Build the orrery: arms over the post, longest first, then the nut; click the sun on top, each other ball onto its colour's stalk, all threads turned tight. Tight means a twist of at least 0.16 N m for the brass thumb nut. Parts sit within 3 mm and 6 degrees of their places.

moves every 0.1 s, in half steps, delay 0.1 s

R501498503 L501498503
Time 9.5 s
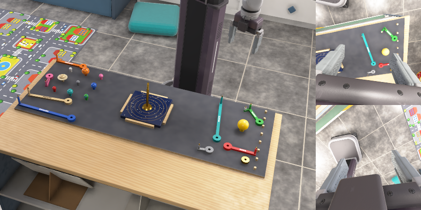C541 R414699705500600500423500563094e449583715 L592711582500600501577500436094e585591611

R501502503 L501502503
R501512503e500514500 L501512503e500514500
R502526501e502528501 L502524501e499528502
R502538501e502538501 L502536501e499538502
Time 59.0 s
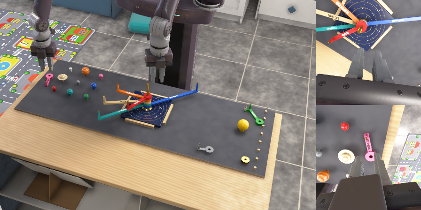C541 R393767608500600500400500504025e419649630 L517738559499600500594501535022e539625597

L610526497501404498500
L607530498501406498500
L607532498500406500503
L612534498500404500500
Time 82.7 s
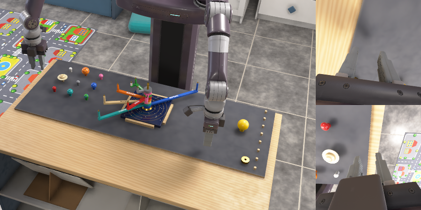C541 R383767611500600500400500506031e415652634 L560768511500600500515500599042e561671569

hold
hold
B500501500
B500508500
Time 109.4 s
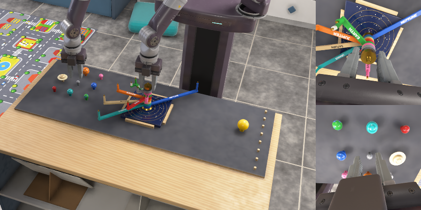C541 R426767598500600500400500507031e458652621 L503754566500600500600500498038e546648594

L502498501500388500500
L502498501500388500500
L502498501500388500500
L502498501499386502500
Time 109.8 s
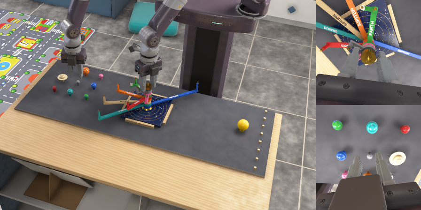C541 R426767598500600500400500507031e458652621 L503754566501600500568500574038e546649594

L502498501499388502500
L502498501502388501500
L502498501502396501500
L504498502500434500500
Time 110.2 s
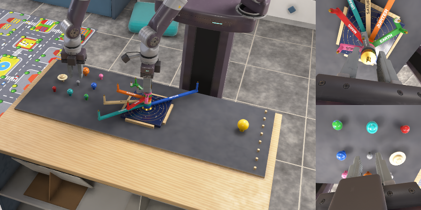C541 R426767598500600500400500507031e458652621 L503754565500600500492500600038e546649594

L504498502500476500462
hold
hold
hold
L502498501499508502500
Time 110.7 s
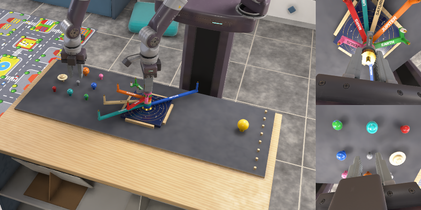C541 R426767598500600500400500507031e458652621 L503754566500600500482500598028e546649594

L502498501499548502500
L502498501498590499500
L504498502498608499500
L504498502498610499500
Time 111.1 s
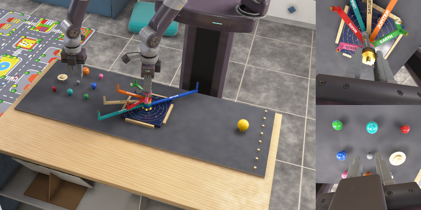C541 R426767598500600500400500507031e458652621 L503754566500600500527500596027e546649594

L504498502498612499500
L502498501498614499500
L502498501498614499500
L502498501497612501500
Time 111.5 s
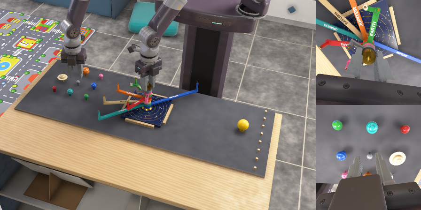C541 R426767598500600500400500507031e458652621 L503754566500600500590500544027e546649594

L502498501497612501500
L503498499500612500500
L503498499500612500500
L503498499498612499500
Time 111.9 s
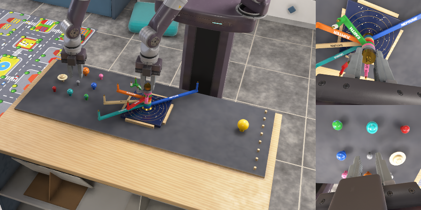C541 R426767598500600500400500507031e458652621 L503754566500600500592500462027e546649594

L503498499498612499500
L502498501498614499500
L500498500498612499500
L500498500498612499500
